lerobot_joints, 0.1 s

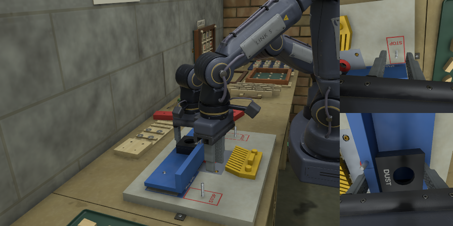R joints -51 82 2 34 -14 80 146, 446 283 65, -1 1 -100, 100 -1 -1, 88. L joints -14 10 -58 104 -7 57 -51, 321 471 133, 0 0 -100, 19 98 0, 36. Torso joints 520. Base. Camera 141 1087 503, 40 -85 -35, -91 -40 -6
{"right_j1.pos": -50.6, "right_j2.pos": 82.0, "right_j3.pos": 2.2, "right_j4.pos": 34.4, "right_j5.pos": -14.3, "right_j6.pos": 79.7, "right_j7.pos": 146.1, "right_grip.pos": 80, "left_j1.pos": -13.6, "left_j2.pos": 10.5, "left_j3.pos": -58.1, "left_j4.pos": 104.0, "left_j5.pos": -6.9, "left_j6.pos": 56.8, "left_j7.pos": -50.6, "left_grip.pos": 33, "t1.pos": 520.3, "forward.pos": 0.0, "left.pos": 0.0, "turn_left.pos": 0.0}

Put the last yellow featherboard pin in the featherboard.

{"right_j1.pos": -50.7, "right_j2.pos": 82.8, "right_j3.pos": 1.9, "right_j4.pos": 34.7, "right_j5.pos": -14.5, "right_j6.pos": 79.0, "right_j7.pos": 146.4, "right_grip.pos": 71, "left_j1.pos": -13.6, "left_j2.pos": 10.4, "left_j3.pos": -58.1, "left_j4.pos": 104.1, "left_j5.pos": -6.9, "left_j6.pos": 56.7, "left_j7.pos": -50.6, "left_grip.pos": 33, "t1.pos": 520.6, "forward.pos": 0.0, "left.pos": 0.0, "turn_left.pos": 0.0}
